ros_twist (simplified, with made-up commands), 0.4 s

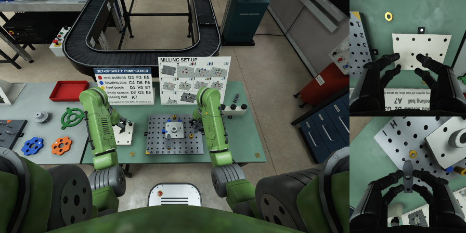R 449 -135 99, 0 -1 -100, 55 84 -1, 17, tips 18 -15 146, 18 17 146, -18 17 146, -18 -15 146. L 430 304 120, 0 0 -100, -1 100 0, 34, tips 18 25 147, 18 -25 147, -18 -25 147, -18 25 147. Base. Head 0 60. Camera 100 0 809, 50 0 -87, 0 -100 0

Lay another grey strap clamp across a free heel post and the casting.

right_twist: {linear: {x: -0.066, y: 0.118, z: 0.035}, angular: {x: -0.02, y: -0.01, z: -1.78}}
right_gripper: {position: 0.002}
right_thumb: {thumb_x: 0.000, thumb_y: 0.000, thumb_z: 0.000}
right_index: {index_x: 0.000, index_y: 0.000, index_z: 0.000}
right_middle: {middle_x: 0.000, middle_y: 0.000, middle_z: 0.000}
right_ring: {ring_x: 0.000, ring_y: 0.000, ring_z: 0.000}
left_twist: {linear: {x: 0.000, y: 0.000, z: 0.000}, angular: {x: 0.00, y: 0.00, z: 0.00}}
left_gripper: {position: 0.034}
left_thumb: {thumb_x: 0.000, thumb_y: 0.000, thumb_z: 0.000}
left_index: {index_x: 0.000, index_y: 0.000, index_z: 0.000}
left_middle: {middle_x: 0.000, middle_y: 0.000, middle_z: 0.000}
left_ring: {ring_x: 0.000, ring_y: 0.000, ring_z: 0.000}
cmd_vel: {linear: {x: 0.000, y: 0.000}, angular: {z: 0.000}}
head: {pan: 0.00, tilt: 0.00}
